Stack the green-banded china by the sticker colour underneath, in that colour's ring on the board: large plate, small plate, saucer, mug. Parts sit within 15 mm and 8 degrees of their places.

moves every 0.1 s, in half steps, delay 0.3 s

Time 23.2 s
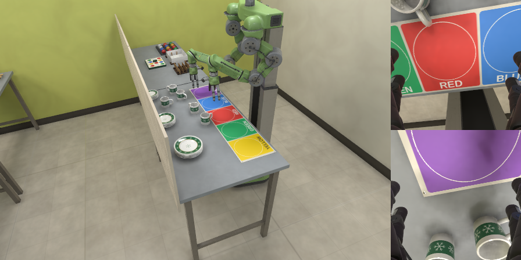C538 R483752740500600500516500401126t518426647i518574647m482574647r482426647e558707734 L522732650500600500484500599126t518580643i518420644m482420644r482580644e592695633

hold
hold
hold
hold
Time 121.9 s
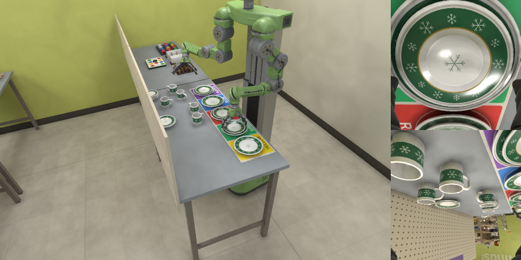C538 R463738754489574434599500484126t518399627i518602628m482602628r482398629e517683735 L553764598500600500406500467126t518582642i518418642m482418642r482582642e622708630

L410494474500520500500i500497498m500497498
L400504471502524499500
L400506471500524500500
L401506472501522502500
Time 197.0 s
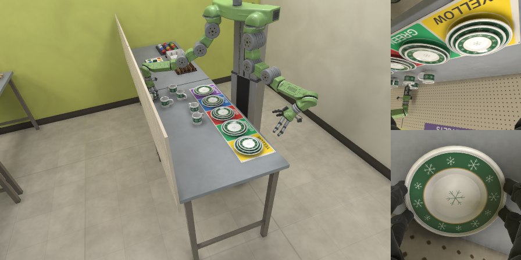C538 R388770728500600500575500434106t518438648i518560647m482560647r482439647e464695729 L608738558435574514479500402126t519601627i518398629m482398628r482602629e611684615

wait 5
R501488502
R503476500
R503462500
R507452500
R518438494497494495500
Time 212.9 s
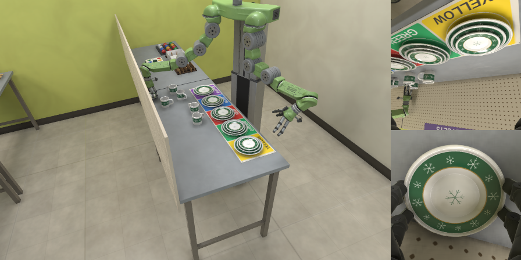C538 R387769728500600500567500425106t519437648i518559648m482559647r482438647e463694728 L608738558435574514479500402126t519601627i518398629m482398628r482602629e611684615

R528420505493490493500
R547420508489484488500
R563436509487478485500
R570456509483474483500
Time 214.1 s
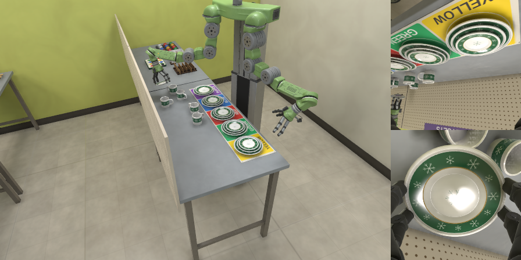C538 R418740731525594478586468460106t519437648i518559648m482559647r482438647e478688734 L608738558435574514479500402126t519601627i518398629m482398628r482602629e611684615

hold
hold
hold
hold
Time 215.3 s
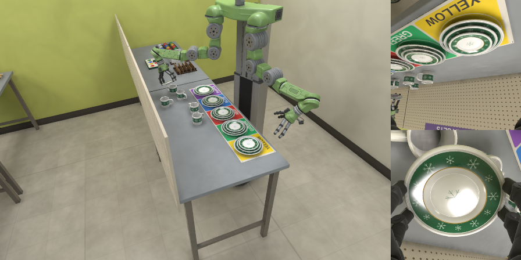C538 R431740729531591472586461466106t519437648i518559648m482559647r482438647e487684732 L609737550435575516475499403126t519601627i518398629m482398628r482602629e613684608

B502558475
B502556476
B502552478
B502546480
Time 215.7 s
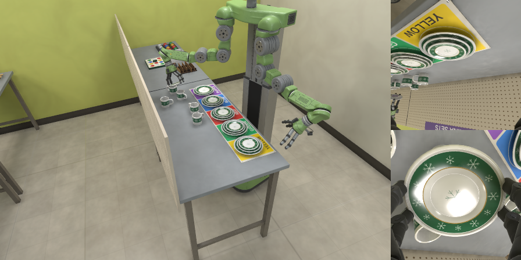C538 R449739718528591471583461460106t519437648i518559648m482559647r482438647e503684719 L614738527436574521469500405126t519601627i518398629m482398628r482602629e621684587

B502538483
B501529488
B501519492
hold
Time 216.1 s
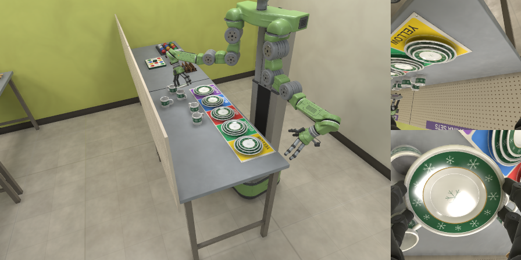C538 R464739707526591469580462454106t519437648i518559648m482559647r482438647e520684703 L616739505438574525462500407126t519601627i518398629m482398628r482602629e627684562

hold
hold
hold
hold
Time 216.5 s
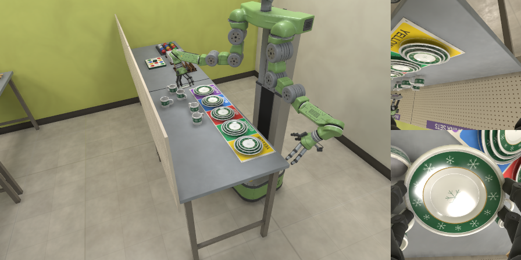C538 R467739705526591468580461453106t519437648i518559648m482559647r482438647e523684700 L615738501438574526461500408126t519601627i518398629m482398628r482602629e628684557

hold
hold
hold
hold
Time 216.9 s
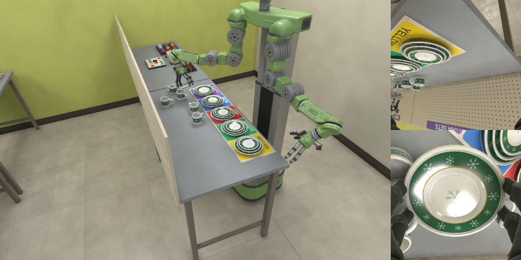C538 R466740706526591468580461453106t519437648i518559648m482559647r482438647e523684700 L615738502438574526461500408126t519601627i518398629m482398628r482602629e628684557

hold
R520506520501488509500
R542514539503474518500
R561520550505464521500
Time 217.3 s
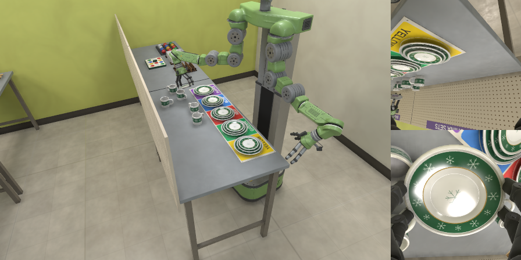C538 R467739705526591468580461453106t519437648i518559648m482559647r482438647e523684699 L615738501438574526461500408126t519601627i518398629m482398628r482602629e628684557

R569522559507456524500
R574526565509452526500
R576528568510448525500
R576530568514446522500e577514474
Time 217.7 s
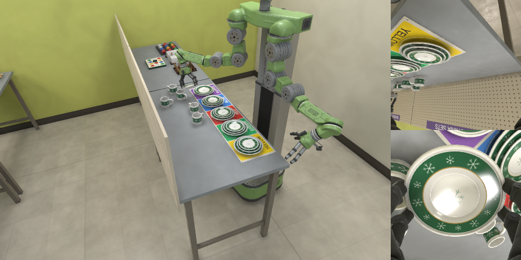C538 R476743714520595476592474470106t519437648i518559648m482559647r482438647e532687699 L615738501438574526461500408126t519601627i518398629m482398628r482602629e628684557

R576530568515448521500e573516472
R570536563514452517500
R560544553514458512500
R538550536510472507500
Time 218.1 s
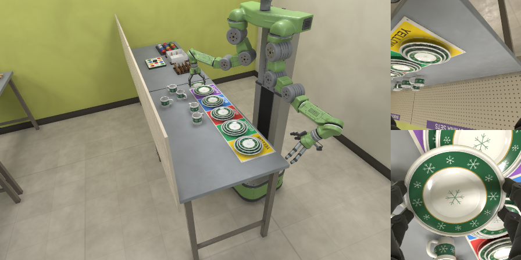C538 R492749729508599490599493507106t519437648i518559648m482559647r482438647e549692694 L615738501438574526461500408126t519601627i518398629m482398628r482602629e628684557

R520554518505486504500
R506546508
R501532504503500500500t499505501i500492501m500490501r500512502
R501516502t500502501i500497501m500497501r500504501
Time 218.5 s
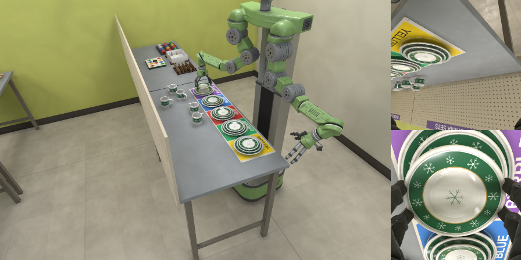C538 R503759739501600499595500533106t519437648i518559648m482559647r482438647e560696689 L616738501438574526461500408126t519601627i518398629m482398628r482602629e628684557

R502506499t500499500i500501500m500501500r500499500
Rt500499500i500501500m500501500r500499500
Rt500498500i500502500m500501500r500498500
Rt500498500i500503500m500502500r500498500
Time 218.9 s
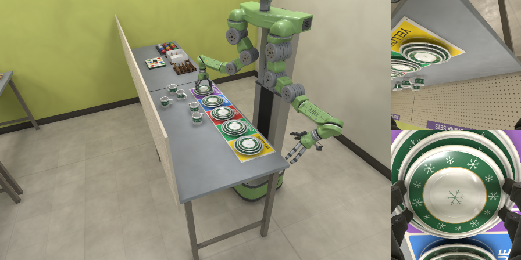C538 R503765739500600500594500534108t518436648i518560648m482560647r482438647e560699688 L615738501438574526461500408126t519601627i518398629m482398628r482602629e628684557

Rt500496500i500504500m500503500r500497500
Rt500497500i500504500r500498500
Ri500502500
Ri500499500
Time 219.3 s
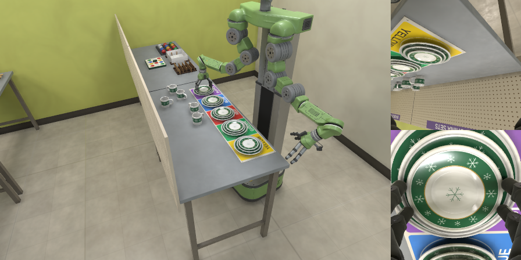C538 R503765739500600500594500533117t519432648i518565648m482564647r482433647e561699688 L616738501438574526461500408126t519601627i518398629m482398628r482602629e628684557

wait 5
R498502501t500501499
hold
hold
hold
R500478503t500500501i500499501
R497456502
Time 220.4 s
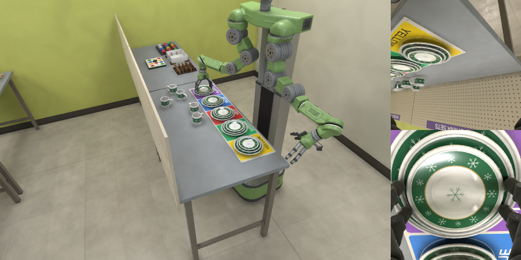C538 R503765739500600500594500533117t519432647i518565647m482564647r482433647e561699688 L616738501438574526461500408126t519601627i518398629m482398628r482602629e628684557

R480442502498494501500i500501500m500503500
R456442504498486501500t500503499i500501499m500498500r500503500
R426460506499478498500t500509499i500496499m500492500r500508500
R407484508499474498500t500512499i500491499m500489500r500512500
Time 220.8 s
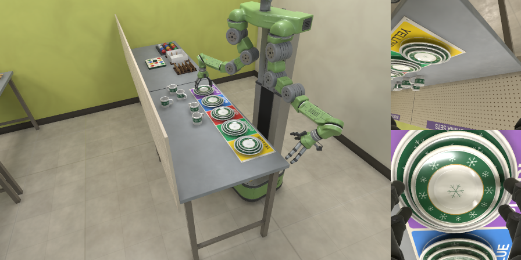C538 R503761739500600500594500533116t519432648i518564648m482564647r482433647e560698688 L615738501438574526461500408126t519601627i518398629m482398628r482602629e628684557

R397496507500472500500t500510500i500491499m500489500r500512500
R394496507500470503500t500507500i500490499m500496500r500510500
R397494507500470503500t500505500i500496500m500496500r500505500
R397494507501470502500t500505500i500495500m500496500r500503500
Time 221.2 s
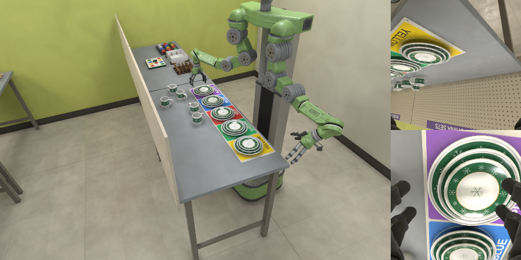C538 R486752740501600500587500549099t519443647i518558647m482556647r482443647e546694697 L616738501438574526461500408126t519601627i518398629m482398628r482602629e628684557

R399494506501470502500t500497500i500494500m500494500r500506500
R399494506500470503500t500497500i500498500m500499500r500501500
R399496506500470503500t500502500m500499500
R403496508500472503500t500505500i500495500m500495500r500504500
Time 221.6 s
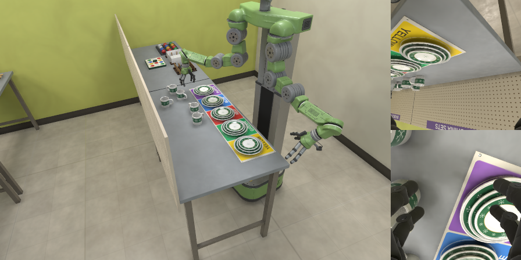C538 R463751741501600500574499568085t518450647i518551647m482551647r482450647e527689705 L615738501438574526461500408126t519601627i518398629m482398628r482602629e628684557

R416496506500476503500t500503500i500501500m500500499r500499500
R435496505501480504500t500501500i500501500m500501500
R464496504
R490498503
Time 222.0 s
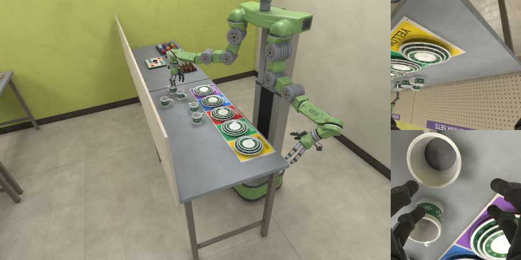C538 R444750742501600499559500580082t518450647i518548647m482548647r482452647e512682710 L615738501438574526461500408126t519601627i518398629m482398628r482602629e628684557

hold
hold
R503500500500500500500
hold
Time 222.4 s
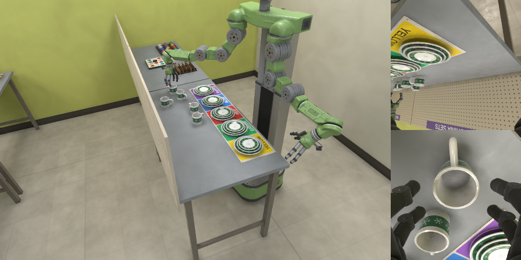C538 R435750743500600500552500585082t518451647i518548647m482549647r482451647e505677712 L615738502438574526461500408126t519601627i518398629m482398628r482602629e628684557

R500512500
R502532499
R504548499
R503552500
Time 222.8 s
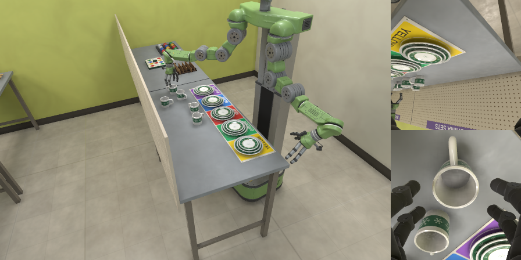C538 R435750743500600500552500585082t518451647i518549647m482549647r482451647e504678712 L615738502438574526461500408126t519601627i518398629m482398628r482602629e628684557

R501546502
R503536500
R503522500
hold
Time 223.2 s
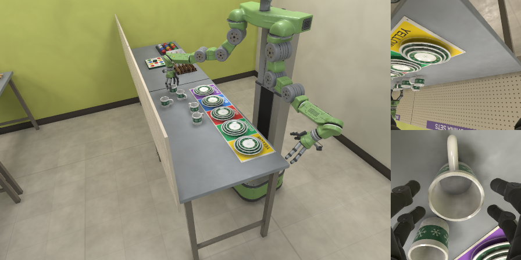C538 R435760743500600500552500585082t518451647i518549647m482549647r482451647e503681712 L615738501438574526461500408126t519601627i518398629m482398628r482602629e628684557

hold
Rt500503500i500497500m500498500r500503500
Rt500509500i500492500m500492500r500508500
Rt500512500i500488500m500488500r500512500
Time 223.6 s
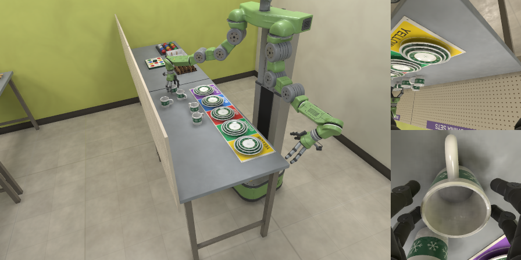C538 R435764743500600500552500585082t518451647i518549647m482549647r482451647e503681712 L615738502438574526461500408126t519601627i518398629m482398628r482602629e628684557

Ri500488500m500488500r500512500
Rt500508500i500488500m500488500r500512500
Rt500511500i500488500m500488500r500512500
Rt500503499i500496499m500496499r500504499
